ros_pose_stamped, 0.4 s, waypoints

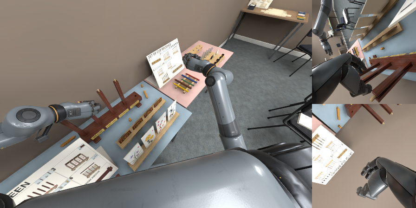R 628 -335 385, 96 -30 2, 30 95 -5, 36, tips 17 21 124, 26 73 124, 6 73 124, -13 40 67. L 467 252 294, 81 12 -58, 6 96 29, 44, tips 17 -17 123, 26 -77 124, 6 -77 125, -13 -41 66. Base. Head -12 55. Camera 122 -15 721, 56 -12 -82, -21 -98 0
right_pose: {position: {x: 0.6276, y: -0.3346, z: 0.3849}, orientation: {x: 0.087, y: 0.696, z: -0.125, w: 0.701}}
right_gripper: {position: 0.0359}
right_thumb: {thumb_x: 0.0170, thumb_y: 0.0206, thumb_z: 0.1236}
right_index: {index_x: 0.0259, index_y: 0.0731, index_z: 0.1244}
right_middle: {middle_x: 0.0056, middle_y: 0.0729, middle_z: 0.1244}
right_ring: {ring_x: -0.0131, ring_y: 0.0400, ring_z: 0.0665}
left_pose: {position: {x: 0.4669, y: 0.2517, z: 0.2943}, orientation: {x: 0.092, y: 0.884, z: 0.117, w: 0.444}}
left_gripper: {position: 0.0441}
left_thumb: {thumb_x: 0.0168, thumb_y: -0.0166, thumb_z: 0.1235}
left_index: {index_x: 0.0263, index_y: -0.0774, index_z: 0.1243}
left_middle: {middle_x: 0.0056, middle_y: -0.0771, middle_z: 0.1245}
left_ring: {ring_x: -0.0131, ring_y: -0.0406, ring_z: 0.0664}
base: {forward: 0.0000, left: 0.0000, turn_left: 0.000}
head: {pan: -0.208, tilt: 0.960}

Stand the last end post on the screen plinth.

right_pose: {position: {x: 0.6269, y: -0.3348, z: 0.3845}, orientation: {x: 0.087, y: 0.696, z: -0.125, w: 0.701}}
right_gripper: {position: 0.0362}
right_thumb: {thumb_x: 0.0170, thumb_y: 0.0208, thumb_z: 0.1235}
right_index: {index_x: 0.0261, index_y: 0.0738, index_z: 0.1244}
right_middle: {middle_x: 0.0056, middle_y: 0.0730, middle_z: 0.1244}
right_ring: {ring_x: -0.0132, ring_y: 0.0399, ring_z: 0.0666}
left_pose: {position: {x: 0.3720, y: 0.3666, z: 0.2890}, orientation: {x: 0.216, y: 0.929, z: 0.139, w: 0.265}}
left_gripper: {position: 0.0442}
left_thumb: {thumb_x: 0.0169, thumb_y: -0.0165, thumb_z: 0.1235}
left_index: {index_x: 0.0259, index_y: -0.0775, index_z: 0.1243}
left_ring: {ring_x: -0.0133, ring_y: -0.0406, ring_z: 0.0665}
